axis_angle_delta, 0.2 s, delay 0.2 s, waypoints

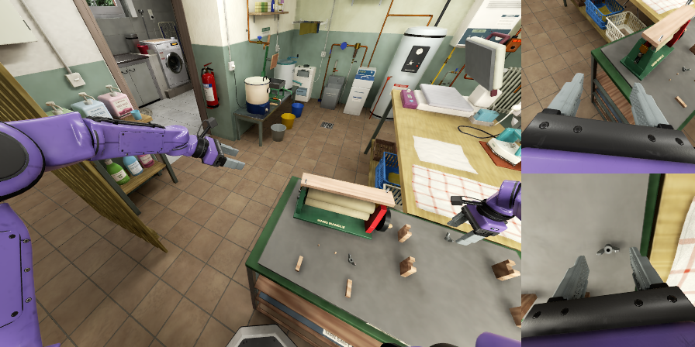R 393 -732 918, 0 0 -100, 93 -37 0, 62. L 624 49 1109, 25 -79 -57, -95 -30 0, 70. Base. Camera 132 -5 1501, 72 -4 -69, -6 -100 0

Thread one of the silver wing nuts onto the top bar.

right position: 0.2 0.1 -2.5; rotation: 0.85 0.47 -0.24 0.2
left position: 0.0 0.0 0.0; rotation: -0.99 -0.15 -0.06 0.7
base: 0.0 0.0 0.1
